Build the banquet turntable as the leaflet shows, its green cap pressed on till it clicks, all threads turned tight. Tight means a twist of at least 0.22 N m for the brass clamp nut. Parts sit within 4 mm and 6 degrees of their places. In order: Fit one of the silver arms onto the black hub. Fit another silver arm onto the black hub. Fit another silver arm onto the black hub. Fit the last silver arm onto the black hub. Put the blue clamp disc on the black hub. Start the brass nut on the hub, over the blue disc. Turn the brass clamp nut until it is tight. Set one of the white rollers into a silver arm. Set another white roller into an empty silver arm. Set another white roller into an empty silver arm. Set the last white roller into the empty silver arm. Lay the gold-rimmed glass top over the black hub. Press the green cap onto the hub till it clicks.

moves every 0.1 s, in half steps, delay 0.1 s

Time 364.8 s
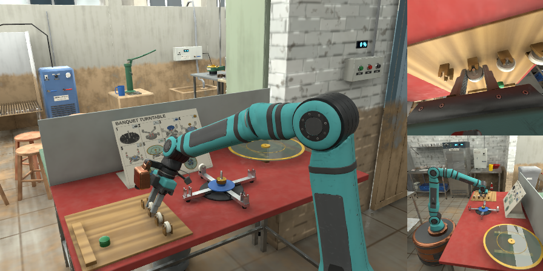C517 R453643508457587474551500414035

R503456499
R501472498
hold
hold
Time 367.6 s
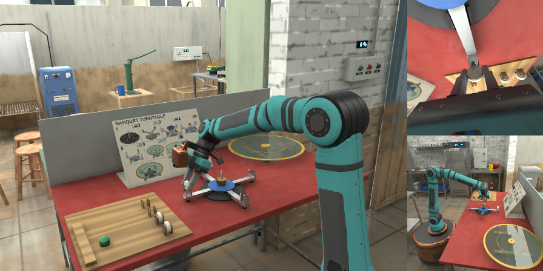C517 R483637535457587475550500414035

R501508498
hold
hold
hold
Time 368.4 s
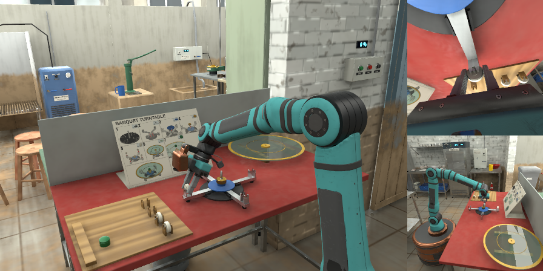C517 R483640535457587475550500414035

hold
hold
hold
R503494499
R503484499
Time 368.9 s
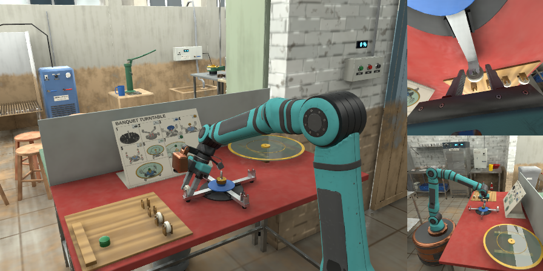C517 R483641535457587475550500414047

R499468497
R486448487499500502500
R470438476498500503500
R442450448495500509500
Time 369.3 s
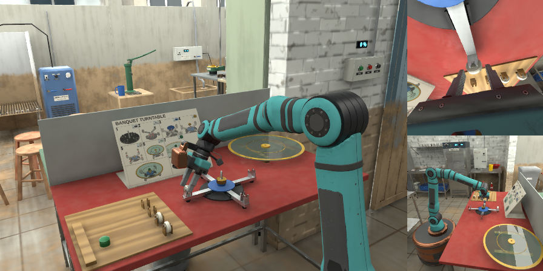C517 R482636534456586474550500414047

R418470422494498515500
R410488397490498517500
R419494381489498519500
R440496369488500521500
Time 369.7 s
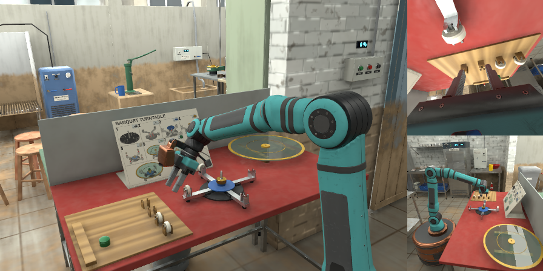C517 R468631521450582471551500414047

R459496366489500519500
R478504380490500517500
R492512404492500514500
R500518442
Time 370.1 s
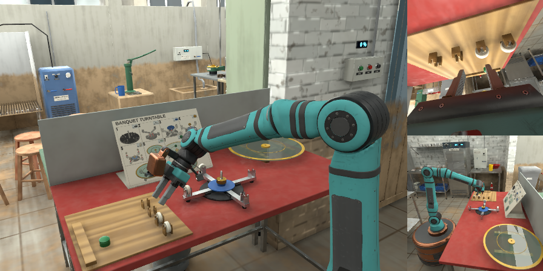C517 R461631499442574466551500414047

R503516472
R502510492
hold
hold
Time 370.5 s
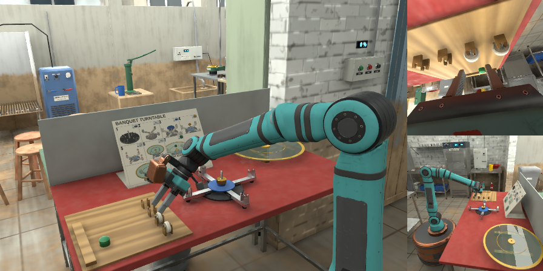C517 R461634494440572465551500414047

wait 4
R503508499
R503522499
R503542499
R503554499
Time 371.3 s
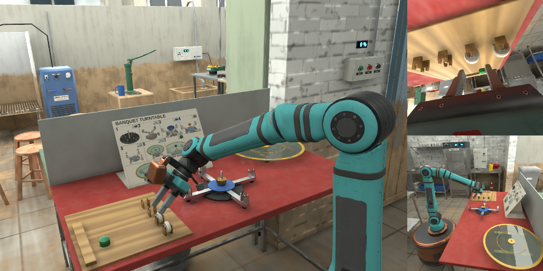C517 R461636494440572464551500414047

R504550498
R503534499
R503516499
hold
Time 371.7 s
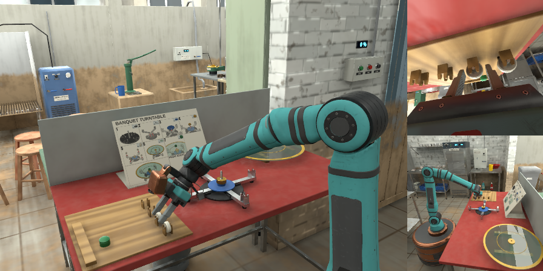C517 R461644494440572464551500414047

hold
R503498499500500500475
hold
hold
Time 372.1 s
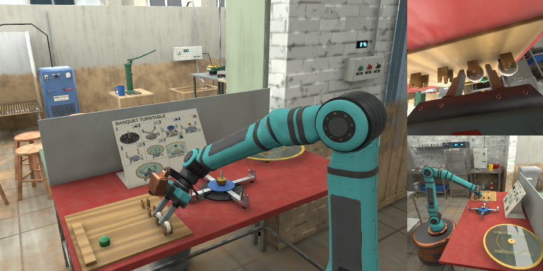C517 R461645494440572464551500414043

hold
R501496498
R501486498
R501474498
R503456499
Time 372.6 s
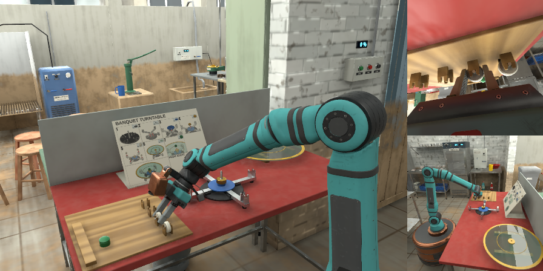C517 R461645494440572464551500414035

R503446499
R503446499
R501454498
R502472497
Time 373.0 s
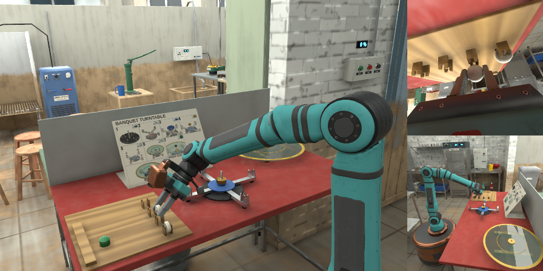C517 R461637494440572465551500414035

hold
hold
hold
R513496505502508501500
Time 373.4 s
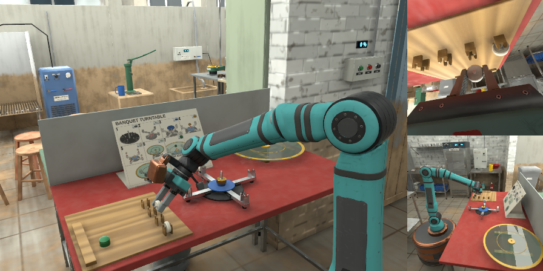C517 R461634494440572464551500414035

R528496512502518501500
R559492523500536500500
R585492532500550500500
R606490543500564500500
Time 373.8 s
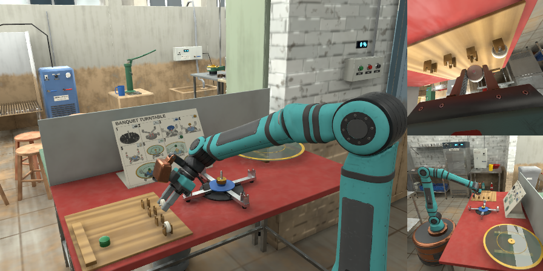C517 R467634496436572473539500408035

R616490548502572501500
R623490550502576501500
R626490550502576498500
R628492551502578498500
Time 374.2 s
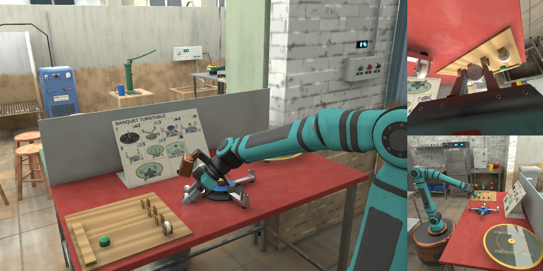C517 R487632505430571501498500400035

R630492552502578498500
R632492552502578500500
R631490551502578499500
R632490550502578499500
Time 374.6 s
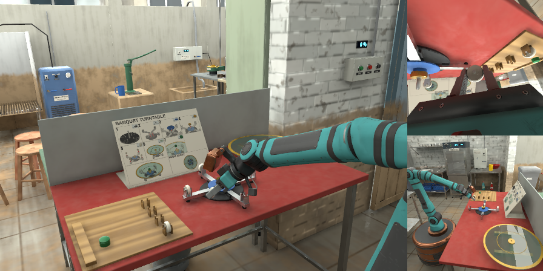C517 R509631514438572532454499411035

R631492548502576499500
R617500541502568499500
R598510533501556499500
R563514522501536498500
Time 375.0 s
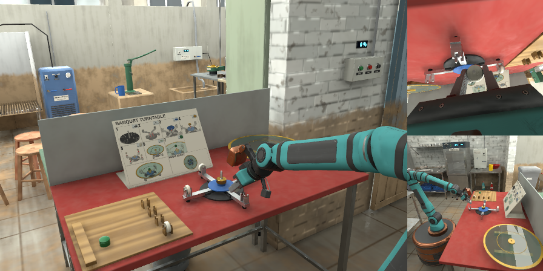C517 R531631522457572555421499439035

R532514510
R511510502
hold
hold
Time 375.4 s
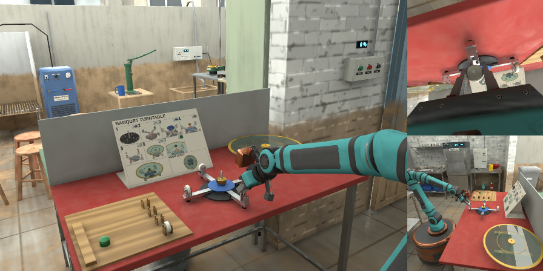C517 R536633524464572560414500448035

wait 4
R499506497500502500500
R499514497
R499518497
R499518497
